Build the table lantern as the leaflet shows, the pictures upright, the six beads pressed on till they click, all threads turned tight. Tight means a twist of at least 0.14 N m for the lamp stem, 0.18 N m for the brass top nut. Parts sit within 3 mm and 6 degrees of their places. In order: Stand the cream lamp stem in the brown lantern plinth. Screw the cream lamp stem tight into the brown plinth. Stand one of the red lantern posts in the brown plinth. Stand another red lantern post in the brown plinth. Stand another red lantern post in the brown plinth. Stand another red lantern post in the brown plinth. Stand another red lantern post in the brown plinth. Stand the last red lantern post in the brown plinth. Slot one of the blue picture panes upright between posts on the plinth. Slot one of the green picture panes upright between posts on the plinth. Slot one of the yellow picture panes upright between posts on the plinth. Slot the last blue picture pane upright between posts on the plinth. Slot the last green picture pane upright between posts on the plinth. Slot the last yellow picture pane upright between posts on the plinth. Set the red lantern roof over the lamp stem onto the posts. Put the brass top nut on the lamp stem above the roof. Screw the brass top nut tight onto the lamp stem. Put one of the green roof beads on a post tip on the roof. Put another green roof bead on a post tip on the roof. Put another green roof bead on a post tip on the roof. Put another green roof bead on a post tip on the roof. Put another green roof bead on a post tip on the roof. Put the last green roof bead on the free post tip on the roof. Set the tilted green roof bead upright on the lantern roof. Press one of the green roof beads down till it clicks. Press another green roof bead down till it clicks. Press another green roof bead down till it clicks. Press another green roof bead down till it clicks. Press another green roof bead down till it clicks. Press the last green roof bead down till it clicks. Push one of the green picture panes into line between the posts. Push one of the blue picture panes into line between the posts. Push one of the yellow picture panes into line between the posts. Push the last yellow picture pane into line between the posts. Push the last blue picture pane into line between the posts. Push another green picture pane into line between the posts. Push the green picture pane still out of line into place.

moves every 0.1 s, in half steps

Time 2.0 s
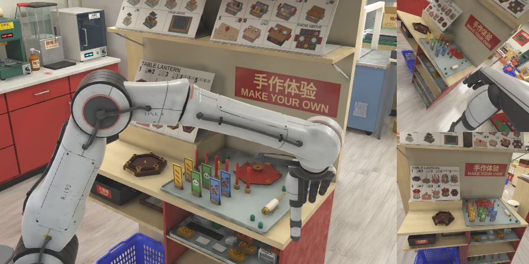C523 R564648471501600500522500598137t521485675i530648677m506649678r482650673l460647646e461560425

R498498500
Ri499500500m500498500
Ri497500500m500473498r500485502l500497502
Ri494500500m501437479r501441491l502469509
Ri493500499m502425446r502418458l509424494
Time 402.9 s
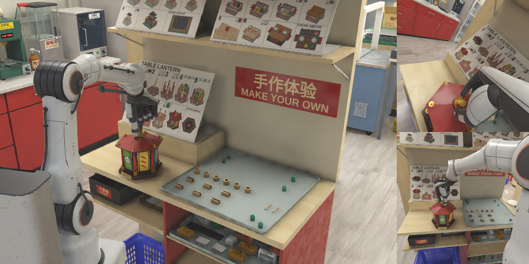C523 R442661635501600499507501600021t522537676i522597678m509561605r486557594l470556585e415574505

R502498500502454502500
R500498500501450504500
R500496500501446504500
R502498500501440504500
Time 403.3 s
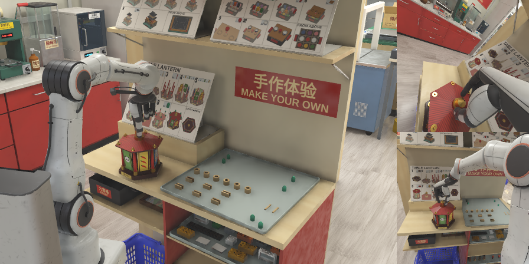C523 R442661635501600500468500595021t522537676i522597678m509562605r486557594l470556585e419575511

R502498500500434502500
R500498500500428502500
R498498500499420504500
R500500498499416504500
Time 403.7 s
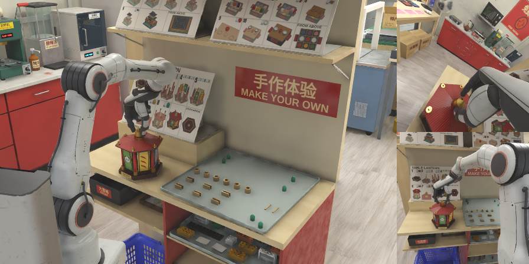C523 R442661635501600501421500562021t522537676i522597678m509562605r486557594l470556585e426579524

R502500498497416504500
R500500500497430504500
R498500500497446504500
R498498498496470501500
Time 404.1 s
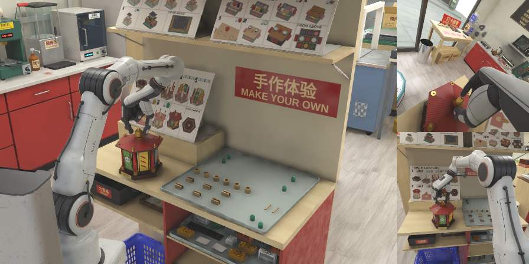C523 R442661635500600501402500518021t522537676i522597678m509562605r486557594l470556585e433588539

R500498498496490501500
R500500498498498502500
R500500498t500499500i499500500
Rt500503500i500496500
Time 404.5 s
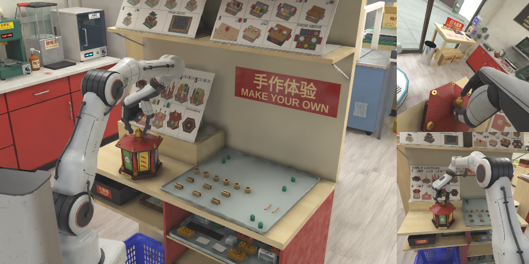C523 R442661635500600500401500516021t522537676i521597678m509562605r486557594l470556585e434589541

hold
Ri500496500
Rt500498500i500496500
Ri500496500
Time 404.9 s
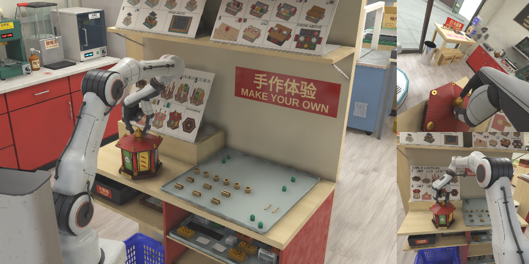C523 R442661635500600500401500516018t522538676i522592678m509562605r486557594l470556585e434590541

Ri500496500
Ri500496500
Ri500495500
Ri500495500
